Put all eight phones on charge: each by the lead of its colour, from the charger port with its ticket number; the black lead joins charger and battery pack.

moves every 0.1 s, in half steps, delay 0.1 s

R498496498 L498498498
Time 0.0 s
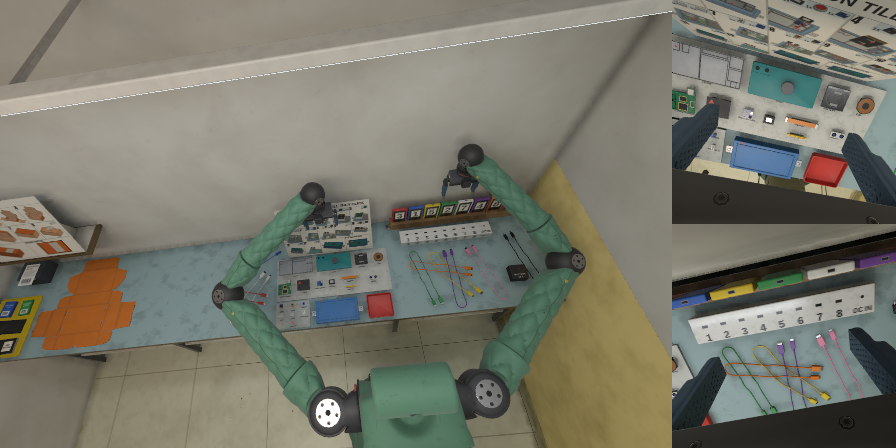C559 R598783445500600500600500509110e674781358 L456780414500600500600500509110e367779342

R498494498 L498494498
R498486498e491494509 L500488498e506496506
R498476496e491484509 L500478496e506486506
R498468496e492474507 L498468496e506476506
R498460496e489468509 L498460496e506470506
R498450498e487462511 L498450498e507462508
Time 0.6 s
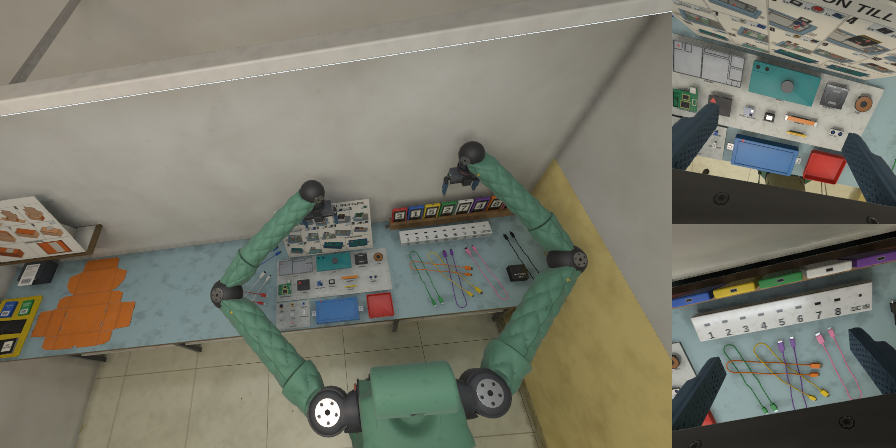C559 R598779445500600500600500509110e674777358 L456776413500600500600500509110e367775342

R498444498e487458511 L498446498e509460509
R498454498e489464511 L498456498e507468508
R498456498e489466509 L500458498e507468508
R498458498e489466509 L500458498e505466508
R498456498e491464509 L498458496e506464506
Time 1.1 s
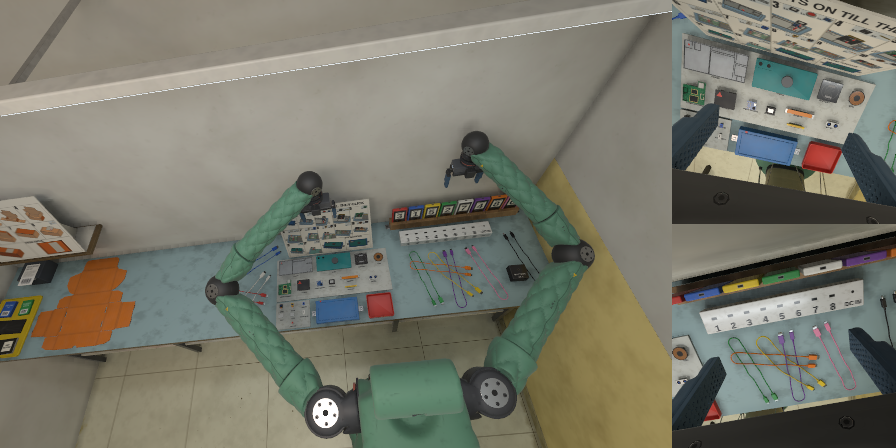C559 R598767445500600500600500509110e674765359 L456764414500600500600500509110e368764342

R498456496e491460509 L498456496e504464506
R498452496e489458509 L498452498e506462506
R498456498e489462509 L498456498e507464508
R498456498e489464511 L498458498e506466506
R498454498e489462509 L498456498e506464506
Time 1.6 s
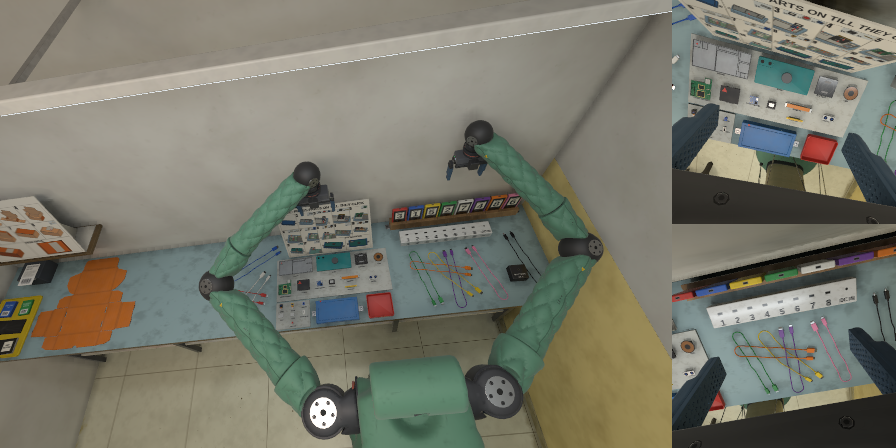C559 R598755445500600500600500509110e674754359 L456753414500600500600500509110e368752342

R498456498e489464509 L498458498e506466506
R498460496e489468509 L498462496e505470508
R498456496e489464511 L498456496e507466508
R498452498e489458511 L498452498e507462508
R498452498e489458509 L498454498e507460508
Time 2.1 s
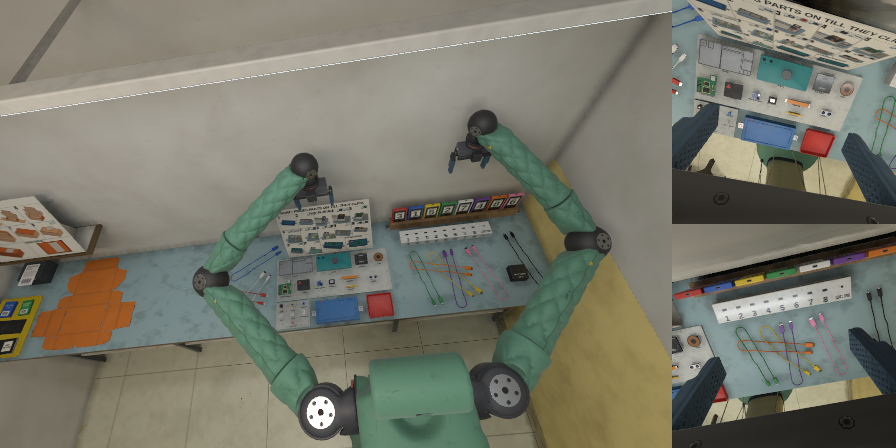C559 R598746445500600500600500509110e674743359 L456743414500600500600500509110e368741342

R498454496e489460509 L498456496e507462508
R498454496e489462511 L498454496e507462508
R498452498e487460511 L500452498e507460508
R498456498e489462511 L500458498e507464508
R498456496e489462511 L498456496e507464508
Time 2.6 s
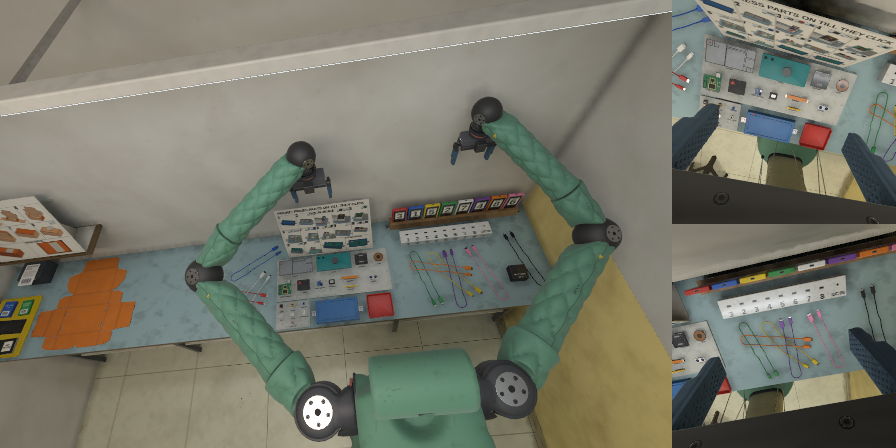C559 R598734445500600500600500509110e674731358 L456731414500600500600500509110e368729342

R498458496e489462509 L498458496e506464506
R498464498e489468509 L498466496e506470506
R498474498e489476511 L498476498e505480508
R498486498 L498486498
hold
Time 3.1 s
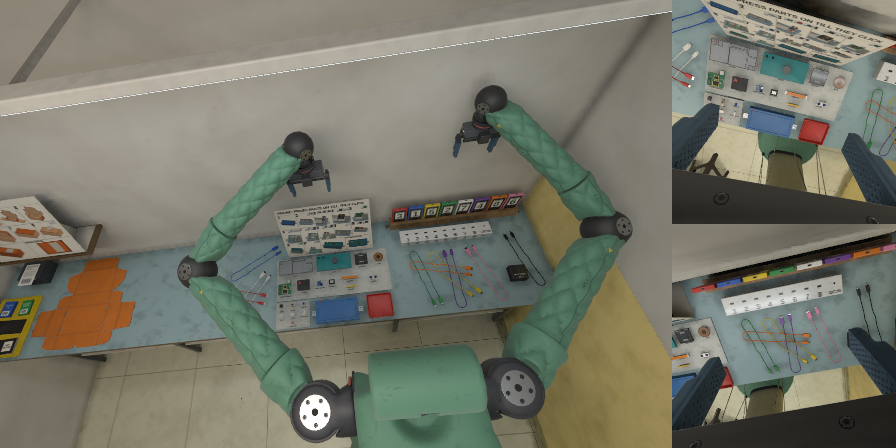C559 R599724445500600500600500509110e674722358 L456721413500600500600500509110e367720342

hold
hold
hold
hold
R498492496 L498492496
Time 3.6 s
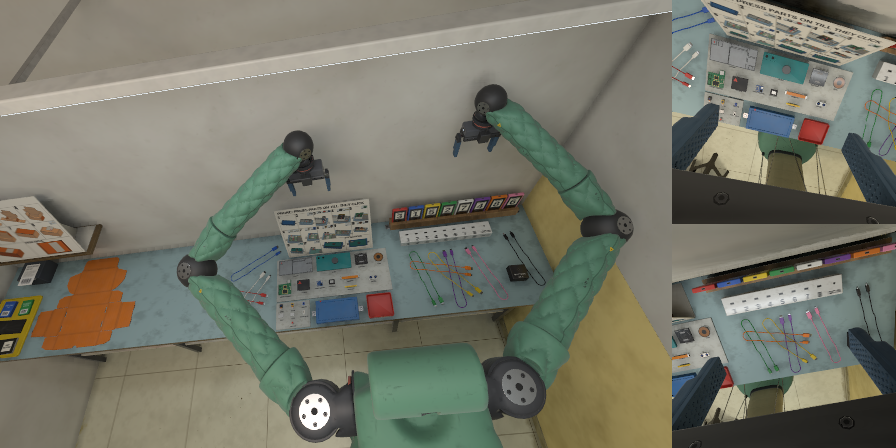C559 R599723445500600500600500509110e674721358 L456721414500600500600500509110e367719342

R498486496e487494511 L498486498e507496508
R496478496e487482511 L498478498e507486508
R496468496e487472511 L498470498e507476508
R498458496e487468513 L498460496e507470508
R498450496e487462513 L498452496e507464508
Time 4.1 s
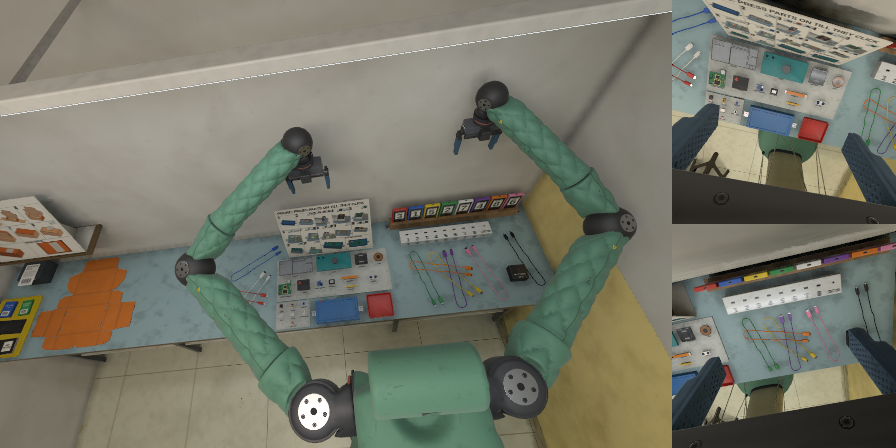C559 R598719445500600500600500509110e674717358 L456717414500600500600500509110e367715342

R498444498e485454513 L498444496e509456511
R498444498e485454513 L498444496e509456511
R498448498e485456513 L498448498e509458509
R498458498e487464511 L498460498e507466508
R498458496e487466513 L498460498e507468508
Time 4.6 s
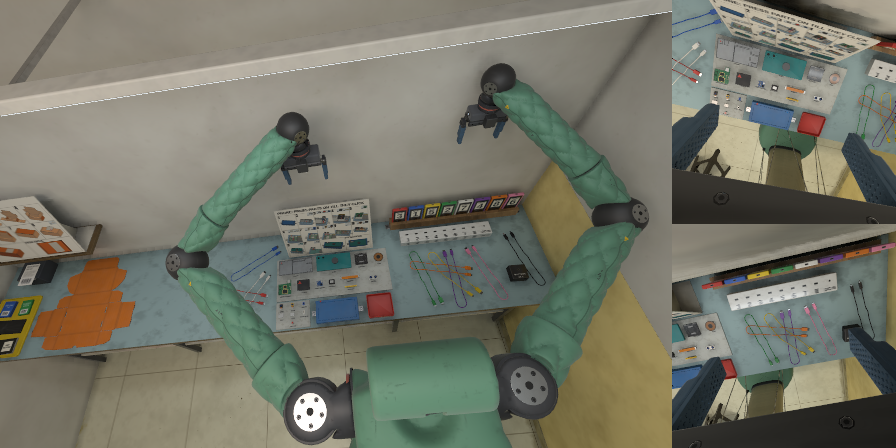C559 R599707445500600500600500509110e674705358 L456704413500600500600500509110e368703342

R496454496e487462513 L498456498e507466508
R496452496e487460513 L498454496e507464508
R498452496e487458511 L498454496e507462508
R498456496e487462511 L498456496e507464508
R498458498e487464513 L498458496e507466508
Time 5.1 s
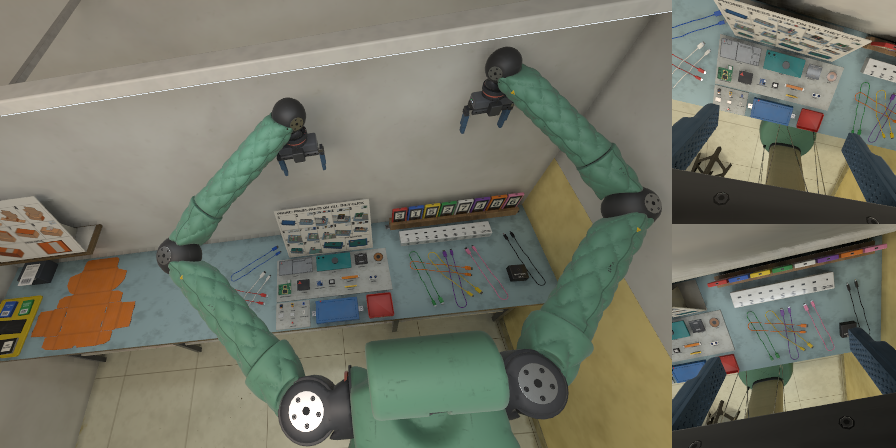C559 R598696445500600500600500509110e674693358 L456693414500600500600500509110e368691342

R498454498e485462513 L498454496e509464511
R498456498e487464513 L498458498e509466509
R498458496e487464513 L498458498e509468511
R496456496e487462513 L498458496e507466508
R496452496e487458513 L498454496e507460508
